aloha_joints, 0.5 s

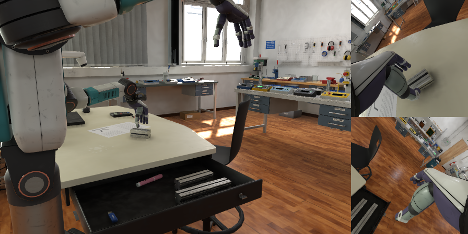R joints 110 7 -88 72 -107 84 -114, 603 81 534, 0 0 -100, 100 0 0, 93, tips 15 -10 122, 21 103 119, 4 105 123, -13 105 119, -28 101 98. L joints 18 48 4 72 30 -63 24, 511 615 169, 0 0 -100, -79 -61 0, 65, tips 15 -7 122, 21 -88 123, 4 -87 123, -13 -88 119, -28 -89 104. Torso joints 558. Camera -1 -592 477, 50 84 -21, 86 -51 0
[0.307, 0.841, 0.072, 1.251, 0.525, -1.092, 0.417, 0.70, 0.015, -0.007, 0.122, 0.021, -0.088, 0.123, 0.004, -0.087, 0.123, -0.013, -0.088, 0.119, -0.028, -0.089, 0.104, 1.914, 0.126, -1.541, 1.262, -1.863, 1.468, -1.996, 1.00, 0.015, -0.010, 0.122, 0.021, 0.103, 0.119, 0.004, 0.105, 0.123, -0.013, 0.105, 0.119, -0.028, 0.101, 0.098, 0.558]

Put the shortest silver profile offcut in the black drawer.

[0.302, 0.800, 0.056, 1.165, 0.502, -0.997, 0.398, 0.38, 0.015, -0.020, 0.122, 0.021, -0.069, 0.123, 0.004, -0.069, 0.123, -0.013, -0.068, 0.119, -0.027, -0.076, 0.107, 1.914, 0.126, -1.541, 1.262, -1.863, 1.468, -1.996, 1.00, 0.015, -0.010, 0.122, 0.021, 0.103, 0.119, 0.004, 0.105, 0.123, -0.013, 0.105, 0.119, -0.028, 0.101, 0.098, 0.558]
